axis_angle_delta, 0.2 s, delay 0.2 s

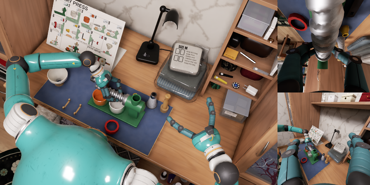R 312 -285 515, 66 75 -7, 74 -64 20, 126, tips 0 -75 146, 12 74 147, -12 74 147. L 460 62 138, -1 -67 -74, 100 -1 0, 35, tips 0 26 144, 12 -25 146, -12 -26 146. Base. Camera -273 -296 1442, 51 18 -84, 44 -89 8

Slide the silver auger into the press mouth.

right position: 0.0 0.0 0.0
left position: 0.0 -1.8 0.1; gripper: 2.0; thumb: 0.0 -3.5 -1.7; index: 0.0 2.8 -1.1; middle: 0.0 2.9 -1.1
base: 0.0 0.0 0.0
